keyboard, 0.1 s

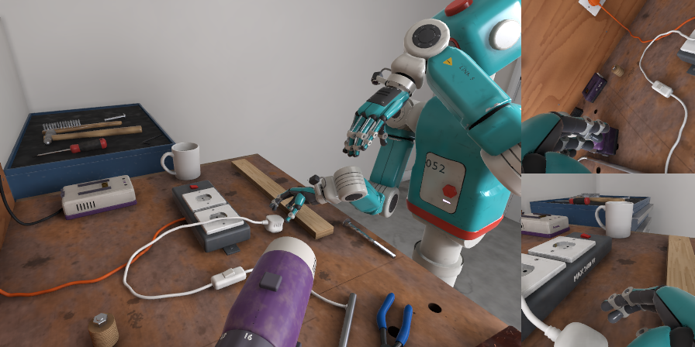R 48 377 604, -70 62 -35, -45 0 89, 50, tips 10 0 82, 16 61 83, 4 60 83, -6 27 44, -14 26 40. L 169 169 471, 0 100 0, 88 0 48, 63, tips 10 8 81, 14 -69 82, 3 -70 83, -8 -70 80, -19 -69 68. Camera 420, 0 42 91, 100 -1 0

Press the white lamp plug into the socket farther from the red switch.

R> a2 f5 s1 x6 thumb 0 2 0 middle 0 -1 0
